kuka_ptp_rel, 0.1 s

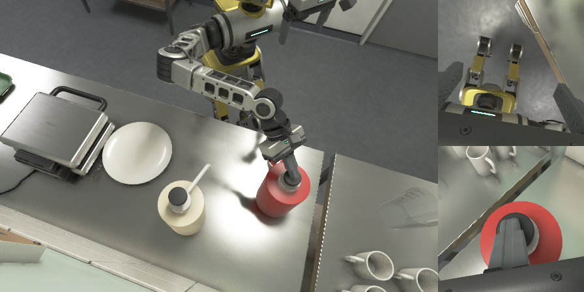R joints -55 143 67 77 -85 55 -148, 647 -207 1124, 71 13 -69, 18 -98 0, 0. L joints 160 -9 -128 49 -11 111 -132, 338 -33 1278, 0 0 -100, 0 -100 0, 110. Torso joints 341. Camera 761 -501 1758, -39 21 -90, 44 90 2

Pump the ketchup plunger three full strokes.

R: PTP_REL {A1 0.63, A2 0.41, A3 1.67, A4 -1.32, A5 0.57, A6 2.22, A7 -1.02}
L: PTP_REL {A1 0.11, A2 0.04, A3 0.03, A4 0.13, A5 0.03, A6 -0.05, A7 0.05}
